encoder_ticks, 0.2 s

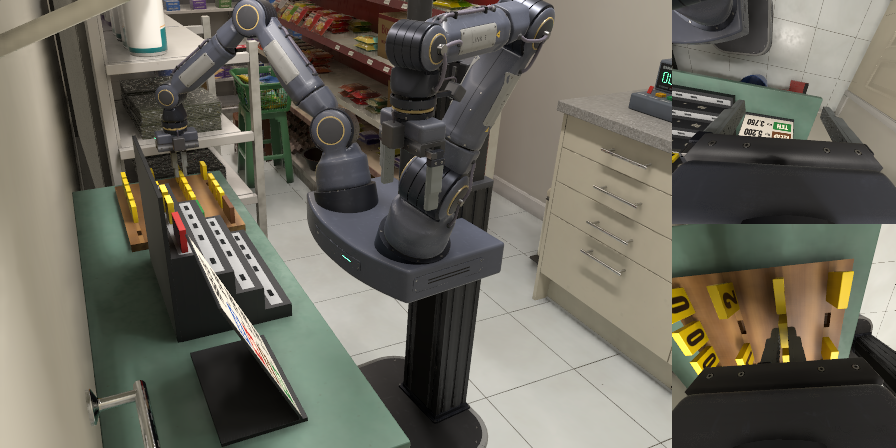R joints 39 27 -7 89 -14 51 -121, 373 -539 69, 0 0 -100, -99 11 0, 11. L joints 22 -22 5 105 -17 91 -18, 241 360 331, 0 0 -100, 0 100 0, 110. Torso joints 510. Base. Camera 788 1098 724, -44 -78 -45, -87 49 0
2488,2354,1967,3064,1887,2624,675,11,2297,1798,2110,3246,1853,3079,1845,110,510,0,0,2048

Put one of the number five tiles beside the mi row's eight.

2480,2330,1970,3056,1886,2657,676,0,2297,1798,2110,3246,1853,3079,1845,110,510,0,0,2048
